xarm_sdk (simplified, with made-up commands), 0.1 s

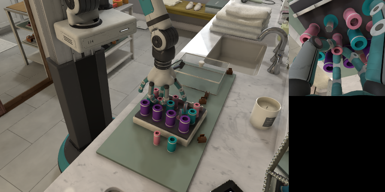R 512 19 108, -1 -1 -100, 49 -87 0, 19, tips 0 -16 147, 89 -29 145, 11 15 146, -11 15 147, -89 -29 145. Base. Camera 970 -501 672, -57 54 -62, 69 73 0
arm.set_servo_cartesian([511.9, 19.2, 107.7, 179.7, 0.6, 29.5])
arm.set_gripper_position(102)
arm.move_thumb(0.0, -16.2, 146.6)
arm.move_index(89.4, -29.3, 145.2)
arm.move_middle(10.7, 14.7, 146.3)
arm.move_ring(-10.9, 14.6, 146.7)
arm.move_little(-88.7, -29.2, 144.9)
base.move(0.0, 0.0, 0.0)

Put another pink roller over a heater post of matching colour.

arm.set_servo_cartesian([511.9, 19.3, 107.7, 179.7, 0.7, 30.4])
arm.set_gripper_position(107)
arm.move_thumb(0.0, -16.1, 145.9)
arm.move_index(89.1, -29.3, 145.3)
arm.move_middle(10.1, 15.5, 146.1)
arm.move_ring(-10.4, 15.3, 146.4)
arm.move_little(-89.3, -29.1, 144.7)
